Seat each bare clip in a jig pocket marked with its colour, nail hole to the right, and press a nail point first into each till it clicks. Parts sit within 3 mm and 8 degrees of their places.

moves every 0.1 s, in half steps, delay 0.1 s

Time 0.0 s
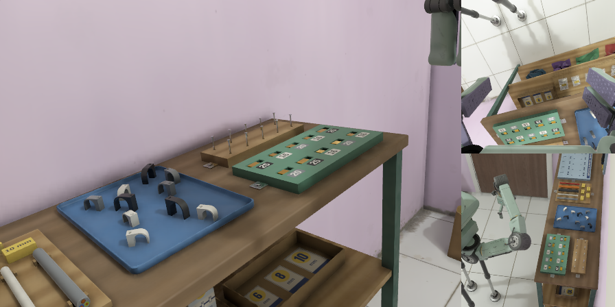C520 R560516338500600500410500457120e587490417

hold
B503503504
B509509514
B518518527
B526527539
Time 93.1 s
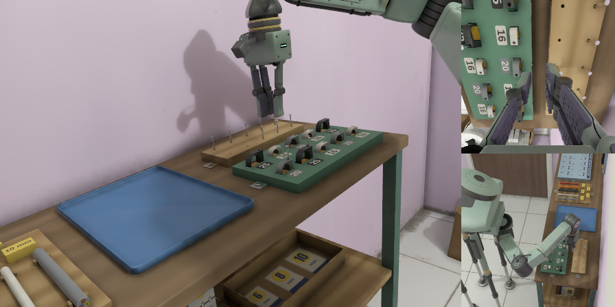C520 R512545441500600499430501572020e598510440

R483542530e498486496
R495544511e510490495
R500534502
R500518500
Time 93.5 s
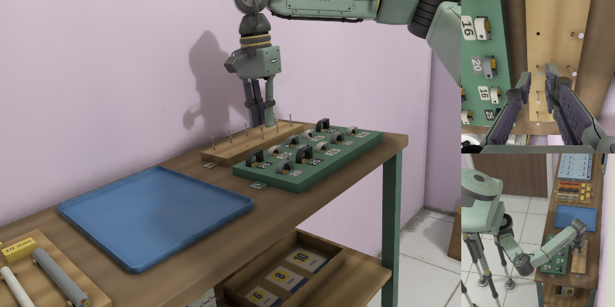C520 R509553445500600500430500572020e598509439

R500508500
hold
hold
hold
R500500500500500500480
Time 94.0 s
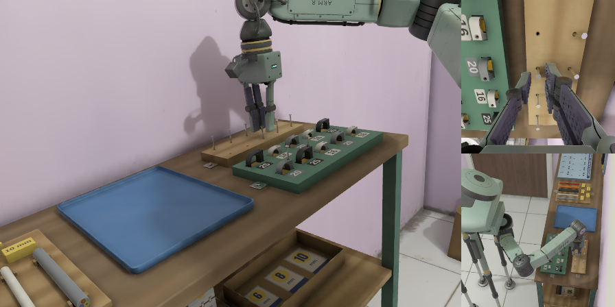C520 R509554445500600500430500572020e598510439

hold
hold
hold
hold
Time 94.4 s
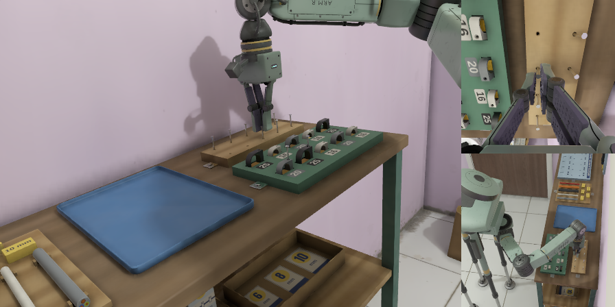C520 R509554445500600500430500572005e598510439

hold
hold
hold
R500494500
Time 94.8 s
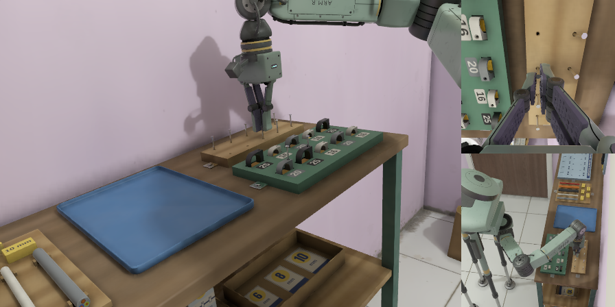C520 R509554445500600500430500572005e598510439

R500482500
R500466498
R502450498
R513454489
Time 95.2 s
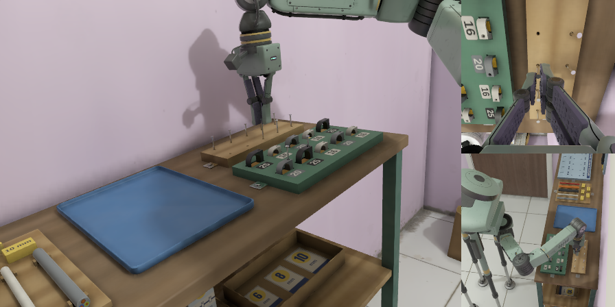C520 R510547445500600500430500572005e598506438

R533474470
R557490450
R579496429
R590500420
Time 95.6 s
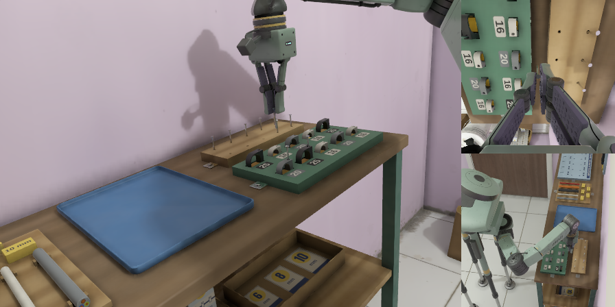C520 R521544434499600501430499572005e609505434

R590504420
R572510436
R542514461
R520514482
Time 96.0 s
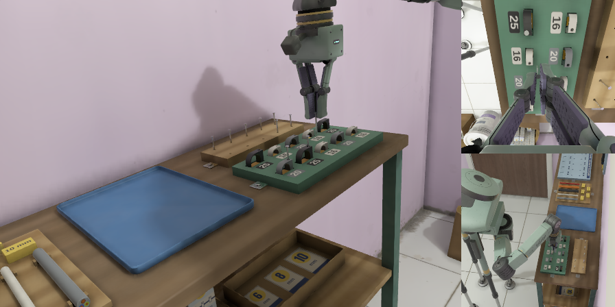C520 R536545421499600501430499572005e623507428

R507508493
hold
hold
hold
R498502502
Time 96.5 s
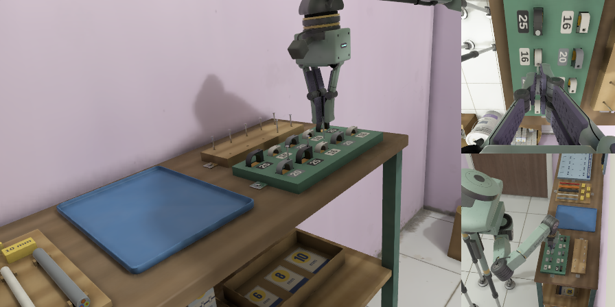C520 R537546420500600500430500572005e624508428

R500506502
R500510500
R500514500
R500518500
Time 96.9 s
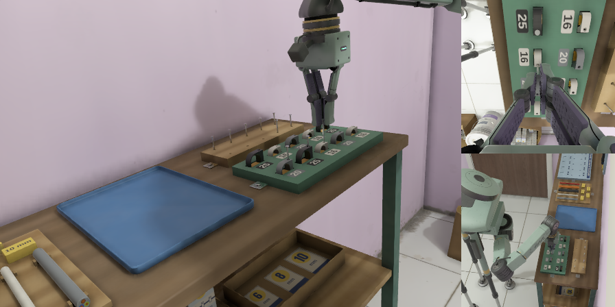C520 R537548420500600500430500572005e624509429

R500520500
R500522500
R500522500
R500514500
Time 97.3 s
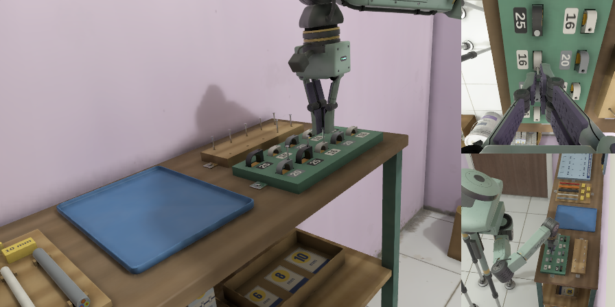C520 R537552420500600500430500572005e625511429

hold
R500504500
R500494500
R500492500
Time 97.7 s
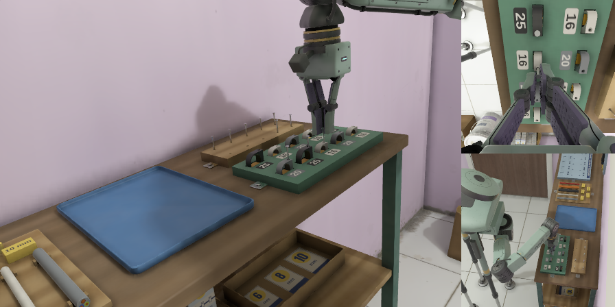C520 R537552420500600500430500572005e625510429

hold
hold
hold
R500506500
R500510500
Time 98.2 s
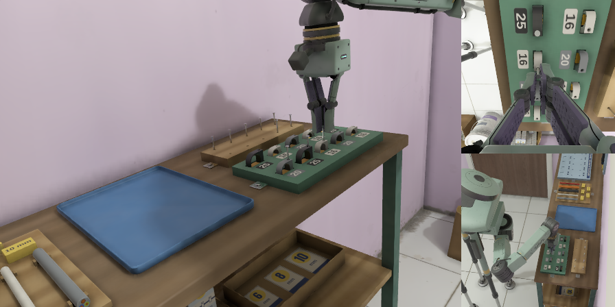C520 R537551420500600500430500572005e625510429

R500508500
hold
hold
R500504500500500500514
hold
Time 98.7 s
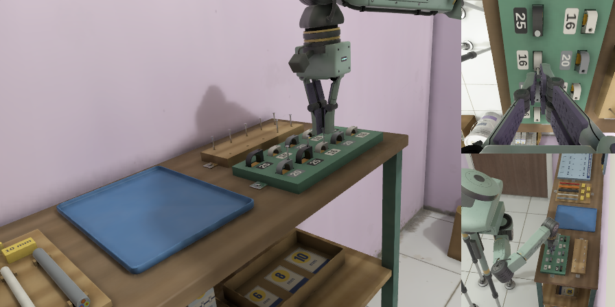C520 R537552420500600500430500572005e625511429

hold
hold
hold
hold
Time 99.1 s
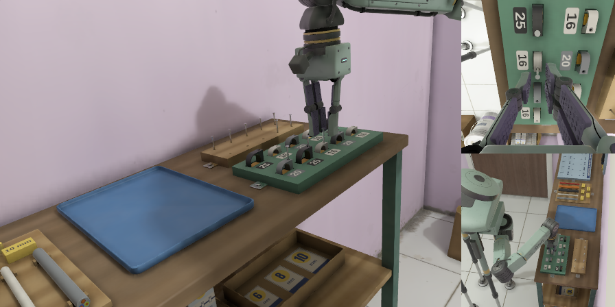C520 R537552420500600500430500572020e625511429

R500494500
R500484500
R497470506
R492456515
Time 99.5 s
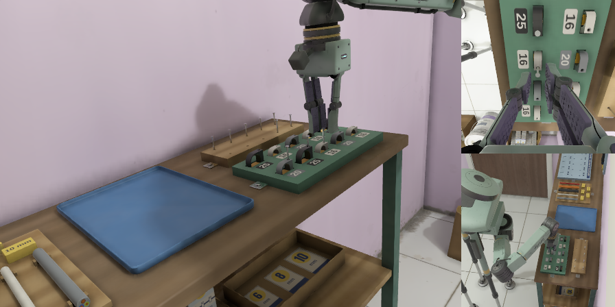C520 R536549421499600500430500572020e624509429

R480460536
R463478568
R449494592
R443502603
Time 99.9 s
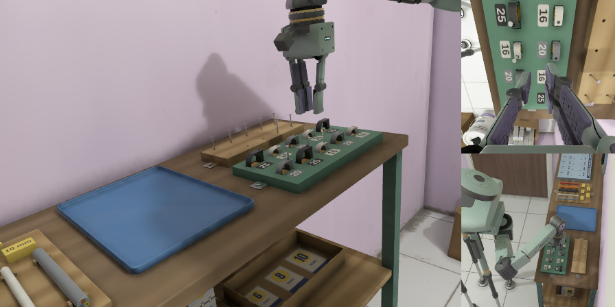C520 R529543434500600499430500572020e616507432

R444508599e442496522
R451520588e450504519
R466534562
R482548534
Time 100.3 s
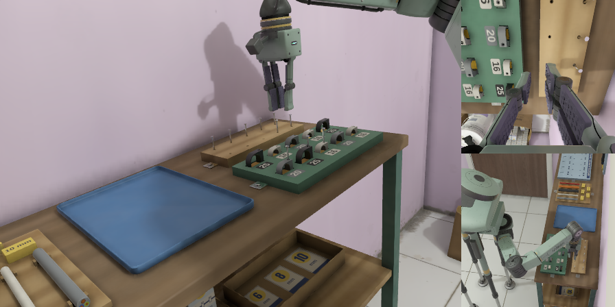C520 R519547452500600499430501572020e605509437

R493544511
R498532502
R500516500
hold
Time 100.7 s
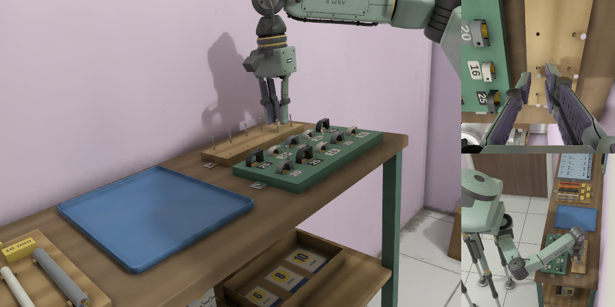C520 R518554454500600500430500572020e606512438

hold
hold
R500500500
R500500500500500500480
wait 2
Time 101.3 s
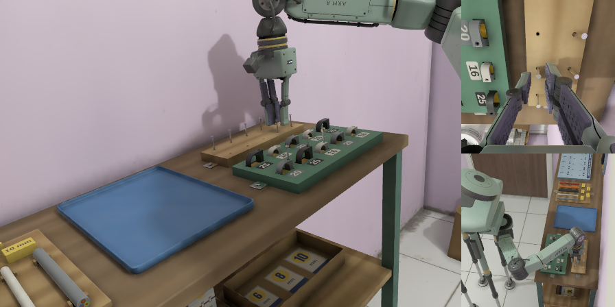C520 R518554454500600500430500572017e606512438

hold
hold
hold
hold
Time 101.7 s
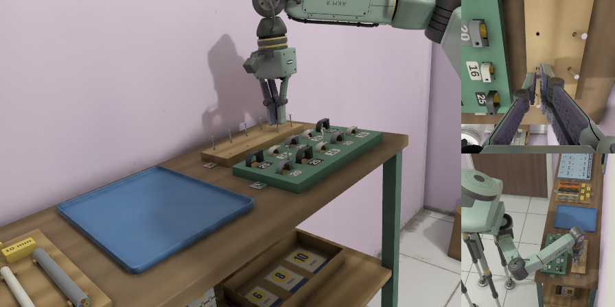C520 R518554454500600500430500572005e606512438

hold
R500498500
R500488500
R500476500
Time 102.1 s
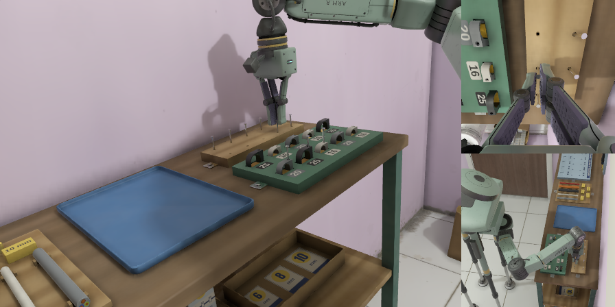C520 R518553454500600500430500572005e606512438

R502460500
R506450497
R524464479
R546484463500502498500
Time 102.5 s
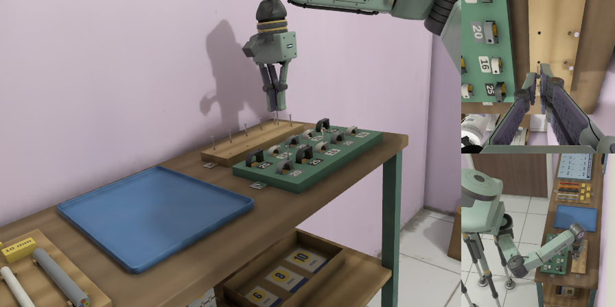C520 R521545452500600500430500572005e607508436

R572496442
R589498428
R594500424e600480439
R589502430e593478434
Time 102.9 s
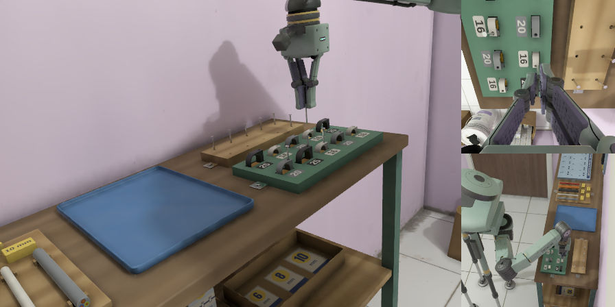C520 R538544438500600501431499572005e625506427

R561504449
R531510473
R513508489
hold
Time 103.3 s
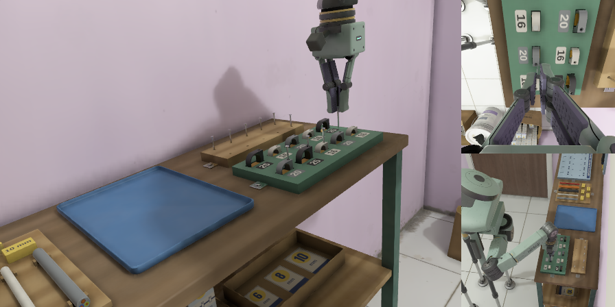C520 R547545430500600500431500572005e634506421

hold
hold
R500504502
R500506500
R500510500500498502500
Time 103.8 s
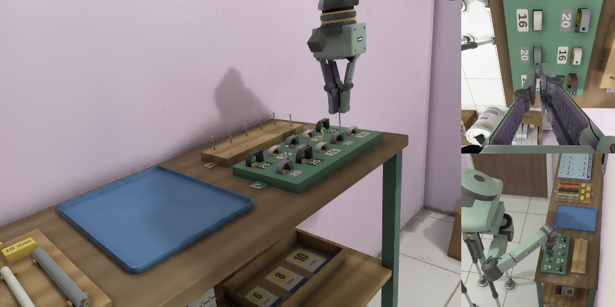C520 R547546430500600500431500572005e634507421

R500514500
R500522500500500500500
R500528498
R500528500
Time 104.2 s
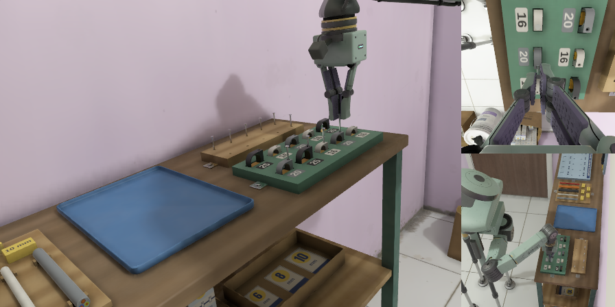C520 R547550430500600500431500572005e635509421

R500524500
R500516500
hold
R500504502
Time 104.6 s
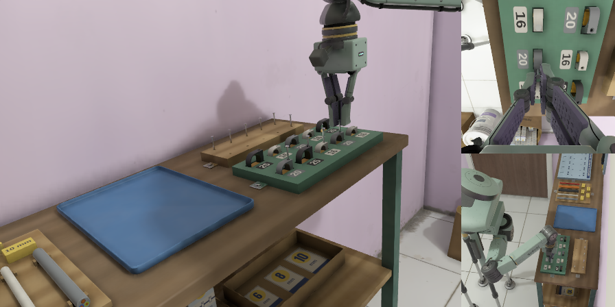C520 R547552430500600500431500572005e635510421

R500494500
R500490500
hold
R500498500
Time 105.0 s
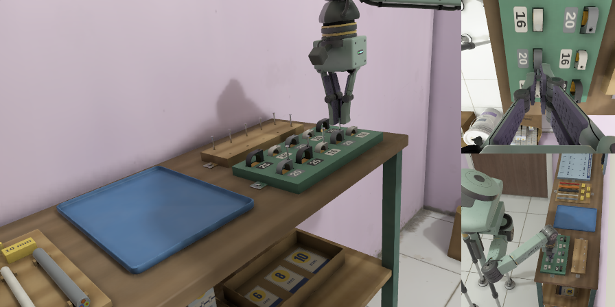C520 R547551430500600500431500572005e635510421

hold
hold
R500506500
R500512500
hold
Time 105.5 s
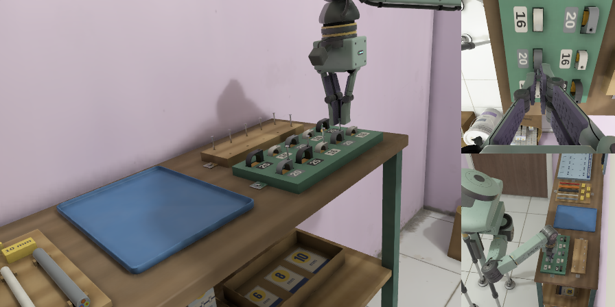C520 R547552430500600500431500572005e635510421

hold
R500502500500500500514
hold
hold
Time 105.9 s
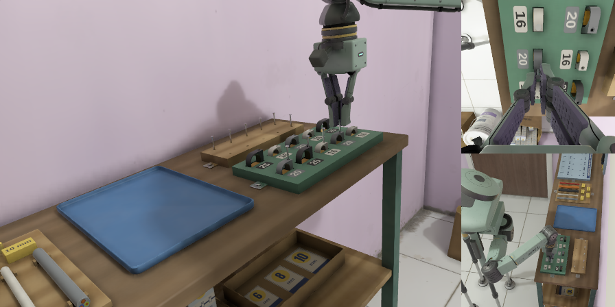C520 R547552430500600500430500572010e635510421

hold
hold
hold
R500498500
R500488500
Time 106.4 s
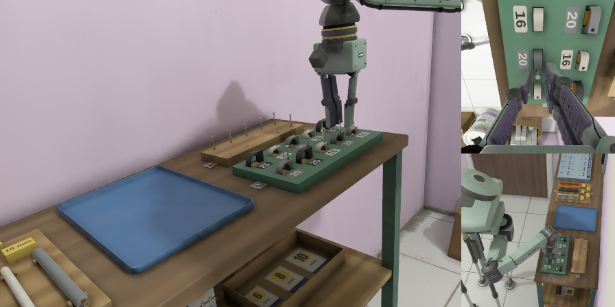C520 R547552430500600500431500572020e635510421

R498474502
R495464507
R490466517
R471478547
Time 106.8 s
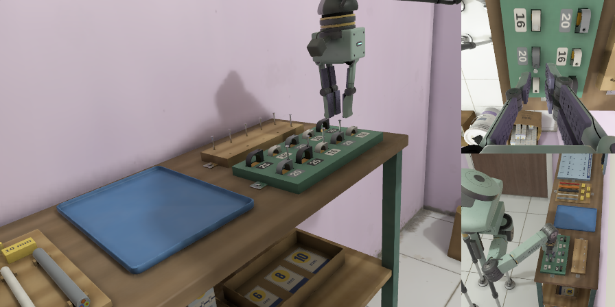C520 R546545432500600500430500572020e633507422

R452494578
R438500599
R433502610e422490541
R440508599e429496534
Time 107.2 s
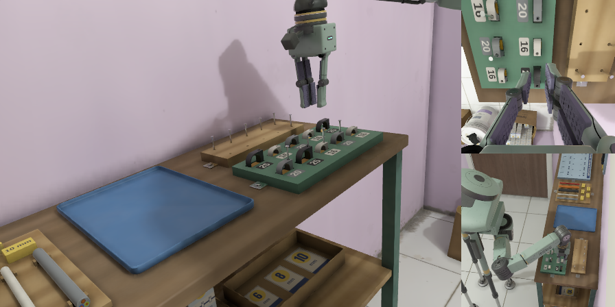C520 R534544452500600499430501572020e619506431

R456516573
R472532543
R490544517
R498540504
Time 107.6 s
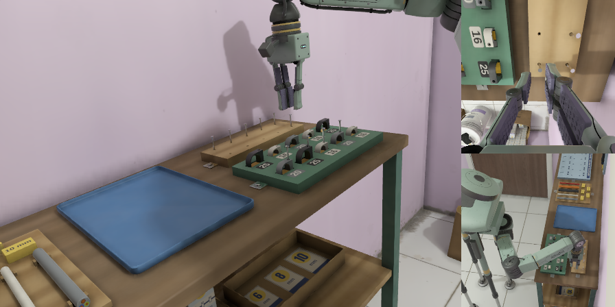C520 R527549462500600499431501572020e611507435

R500526500
R500512500
hold
hold
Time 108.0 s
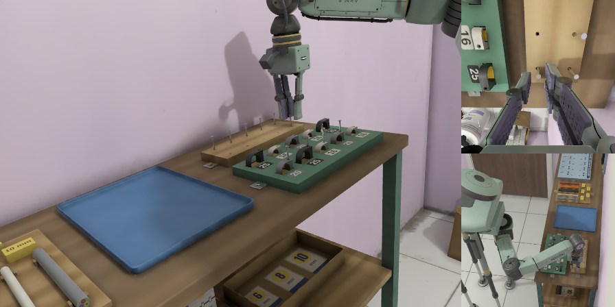C520 R527554462500600500430500572020e612510435

hold
R500500500500500500480
hold
hold
hold
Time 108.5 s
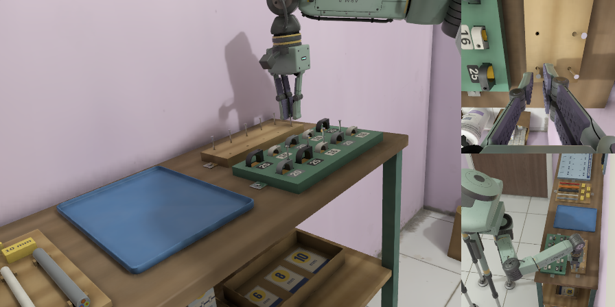C520 R527554462500600500430500572006e612510435

hold
hold
hold
hold
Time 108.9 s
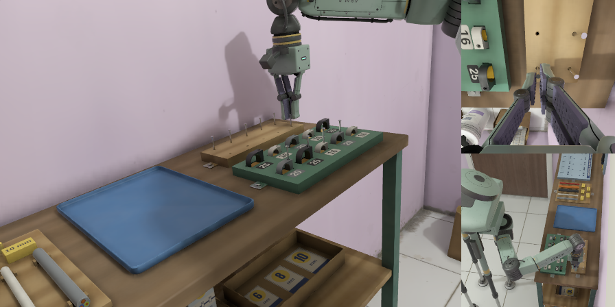C520 R527554462500600500430500572005e612510435

R500494500
R500484500
R500466498
R502448498
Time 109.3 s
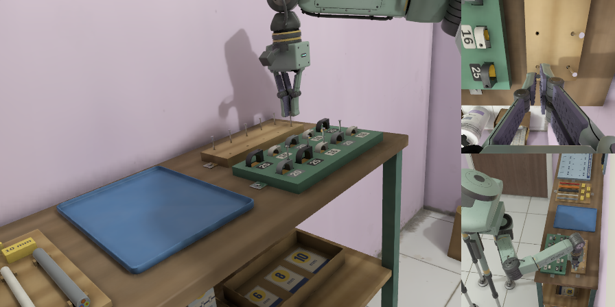C520 R527551462500600500431500572005e612509435

R515446488
R535466474
R561486453
R586496435
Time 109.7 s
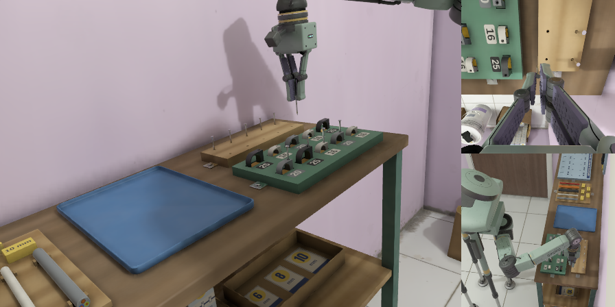C520 R535543457500600501430499572005e618505430

R597502427
R597510427
R574516442e575512446
R546520463e549490452
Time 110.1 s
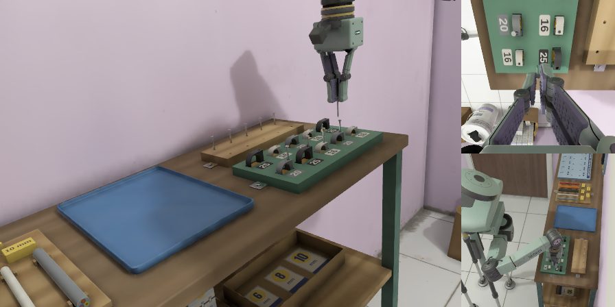C520 R554544442499600501430499572005e638508418

R522516484e525482469
R510508495e508488485
hold
hold
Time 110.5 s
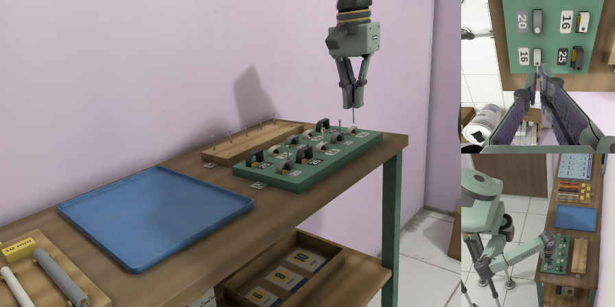C520 R557546440500600500430500572005e641506414

hold
R498502500
R498506498
R500510498
R500514500
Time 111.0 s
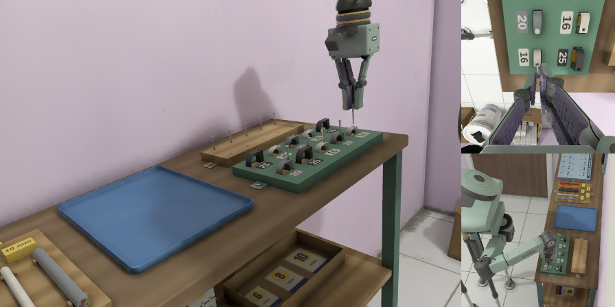C520 R557547439500600500430500572005e641506414

R500518500
R500522500
R500522500
R500520500
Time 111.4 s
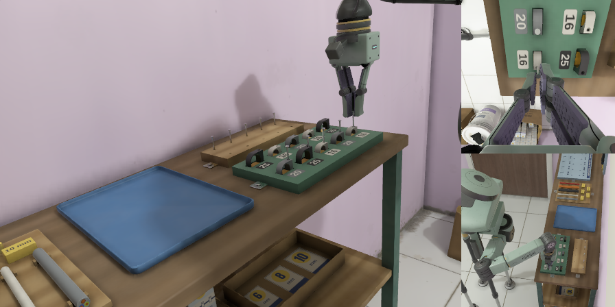C520 R557552439500600500431500572005e642508414

R500516498
R500514500
R500504500
R500494500
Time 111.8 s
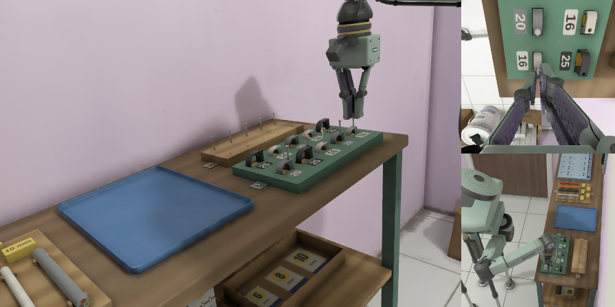C520 R557552439500600500431500572005e642508414

R500492500
hold
hold
hold
R500506500
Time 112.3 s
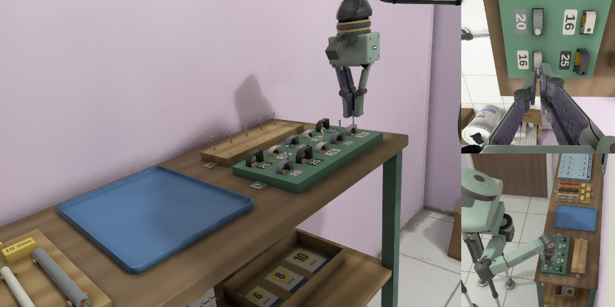C520 R557551439500600500430500572005e642508414

R500510500
R500508500
hold
hold
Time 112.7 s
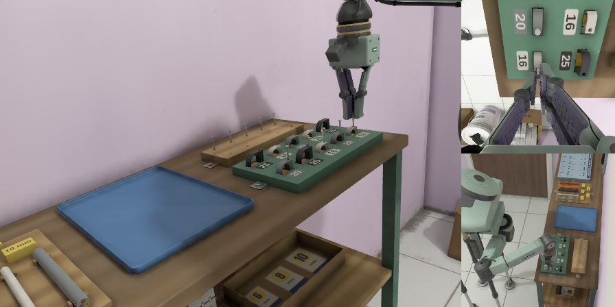C520 R557552439500600500430500572005e642508414

R500504500500500500514
hold
hold
hold
hold
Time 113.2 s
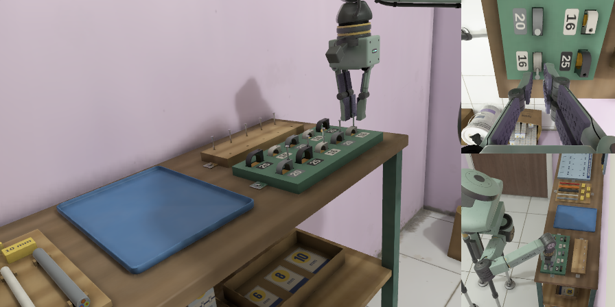C520 R557552439500600500430500572020e642509414

hold
R500494500
R500482500
R500474500
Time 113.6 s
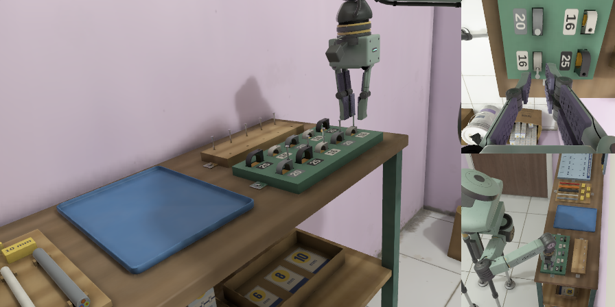C520 R557551439500600500431500572020e642508414

R498474502
R485482514
R463492530
R437500551
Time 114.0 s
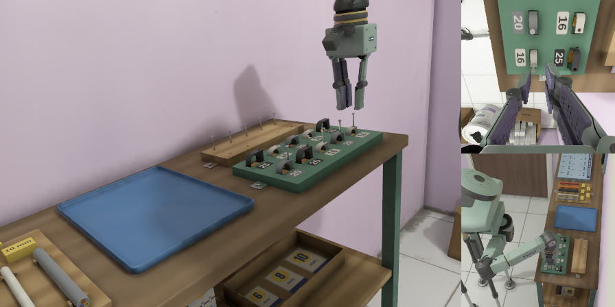C520 R553547443500600500430500572020e637505417

R417500569
R402500581
R398500583
R400502581
